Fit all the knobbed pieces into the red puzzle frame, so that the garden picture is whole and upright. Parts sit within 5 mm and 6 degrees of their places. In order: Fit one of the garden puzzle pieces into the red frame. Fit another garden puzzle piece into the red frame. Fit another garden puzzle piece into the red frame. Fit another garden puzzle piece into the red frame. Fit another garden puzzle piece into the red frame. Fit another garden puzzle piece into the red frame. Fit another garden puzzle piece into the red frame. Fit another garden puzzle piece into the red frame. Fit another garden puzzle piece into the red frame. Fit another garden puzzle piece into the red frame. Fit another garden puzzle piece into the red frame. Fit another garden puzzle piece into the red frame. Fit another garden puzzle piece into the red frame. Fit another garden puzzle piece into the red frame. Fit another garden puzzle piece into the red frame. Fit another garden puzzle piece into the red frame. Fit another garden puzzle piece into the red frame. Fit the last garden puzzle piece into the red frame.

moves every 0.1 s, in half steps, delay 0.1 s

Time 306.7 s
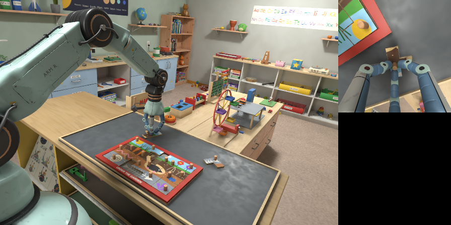C522 R491620478500600500513500599014t500486646i514508646m487507647e445512418

R500504500t500503500i496498500m503498500
hold
Rt500499500i500499500m501500500
R500500500t500505497i493496495m507496495
R500496500t500509494i487493491m513493491
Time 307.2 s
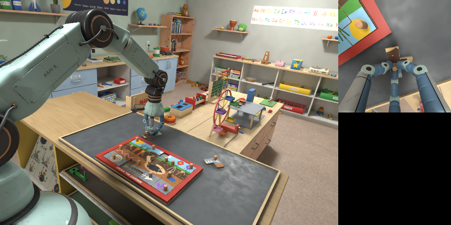C522 R491621477500600501513500599010t500487646i512507646m489506646e446513419

R500484500t500511494i486493491m513492491
R500470500i487493492
R500456500
R500448496
R505456486500496500500
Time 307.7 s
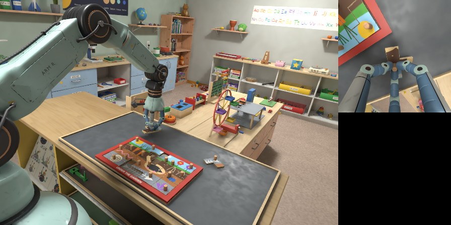C522 R491613477500600501513499599007t500488645i510506645m491505645e445510417

R507472468500492500500
R512486440500488500500
R515494417500484500500
R518498405498480500500
R520500401498478500500
